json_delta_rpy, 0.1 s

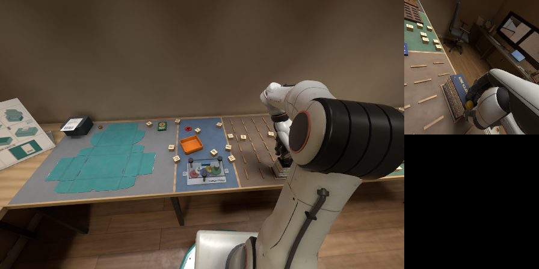R 470 -206 878, 1 0 -100, -76 -65 -1, 25, tips 20 42 176, 34 88 178, 8 89 177, -14 61 80, -31 59 72. Base. Camera 24 159 1433, 72 2 -69, 3 -100 0

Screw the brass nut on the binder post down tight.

{"arm": {"position": {"x": -1.0, "y": -0.9, "z": -0.1}, "rotation": {"roll": -0.1, "pitch": 0.1, "yaw": 11.8}, "grip": 0.18, "little": {"little_x": -1.1, "little_y": -0.2, "little_z": -0.6}}}
